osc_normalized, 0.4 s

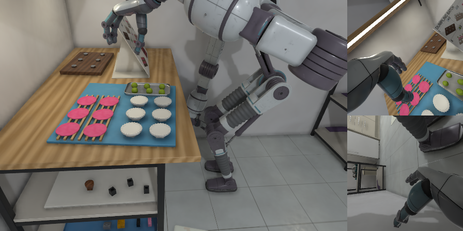R 6 -357 232, -80 -60 1, -47 62 -62, 119, tips 21 -14 152, 30 130 154, 6 130 155. L 528 445 1083, 22 2 -98, -92 33 -20, 77, tips 22 -11 153, 33 -108 155, 9 -108 154. Base. Camera 333 1229 1306, 2 -84 -54, -100 -5 3

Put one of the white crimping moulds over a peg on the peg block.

[0.000, 0.000, 0.000, 0.000, 0.000, 0.000, -1.00, 0.000, 0.000, 0.000, 0.000, 0.000, 0.000, 0.000, 0.000, 0.000, -0.274, 0.456, -0.234, 0.023, -0.131, -0.220, -0.34, -0.002, 0.024, 0.001, 0.000, -0.008, 0.000, 0.000, -0.003, 0.006, 0.000, 0.000, 0.000]
